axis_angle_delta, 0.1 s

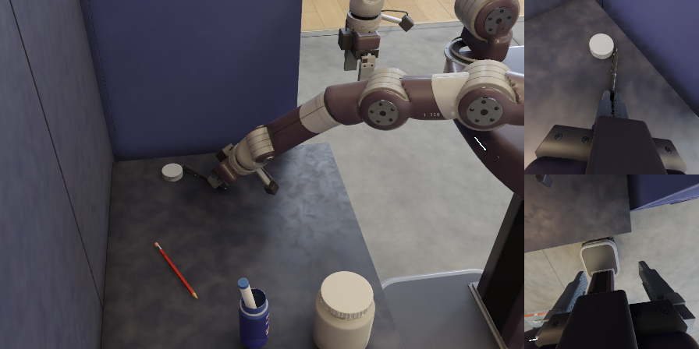R 328 -181 247, 0 0 -100, 0 -100 0, 94. L 648 -143 22, 43 -45 -78, -73 -68 0, 8. Camera 693 880 944, -11 -74 -66, -99 15 0

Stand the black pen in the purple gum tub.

right position: 0.0 0.0 0.0; rotation: -0.52 -0.85 0.03 0.1
left position: 0.0 0.4 3.3; rotation: 0.68 -0.51 -0.53 4.7; gripper: 0.0
